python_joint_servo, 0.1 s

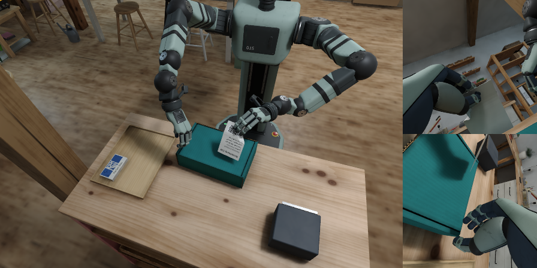R joints 126 14 25 63 10 -39 -73, 669 -170 120, 15 -21 -97, 54 84 -10, 26, tips 13 20 105, 18 59 105, 3 58 105, -11 59 102. L joints 103 31 48 102 -51 37 -79, 621 14 181, 69 -61 -38, -47 2 -88, 0, tips 13 -36 102, 18 -44 105, 4 -44 104, -10 -39 101. Torso joints 684. Base. Camera 1118 90 773, -58 -24 -78, -31 95 -5
right.servo_j([2.203, 0.247, 0.437, 1.098, 0.167, -0.681, -1.273])
right.gripper.move(0.026)
right.move_thumb(0.013, 0.020, 0.105)
right.move_index(0.018, 0.059, 0.105)
right.move_middle(0.003, 0.058, 0.105)
right.move_ring(-0.011, 0.059, 0.102)
left.servo_j([1.792, 0.550, 0.835, 1.788, -0.884, 0.646, -1.385])
left.gripper.move(0.000)
left.move_thumb(0.013, -0.036, 0.102)
left.move_index(0.018, -0.044, 0.105)
left.move_middle(0.004, -0.044, 0.104)
left.move_ring(-0.010, -0.039, 0.101)
torso.move(0.684)
base.move(0.000, 0.000, 0.000)

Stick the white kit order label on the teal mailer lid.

right.servo_j([2.203, 0.247, 0.437, 1.097, 0.167, -0.682, -1.273])
right.move_thumb(0.013, 0.019, 0.104)
right.move_index(0.017, 0.059, 0.105)
right.move_middle(0.003, 0.058, 0.106)
left.servo_j([1.758, 0.427, 0.875, 1.730, -0.872, 0.728, -1.378])
left.move_thumb(0.016, -0.053, 0.094)
left.move_index(0.016, -0.028, 0.097)
left.move_middle(0.004, -0.040, 0.102)
left.move_ring(-0.010, -0.037, 0.101)
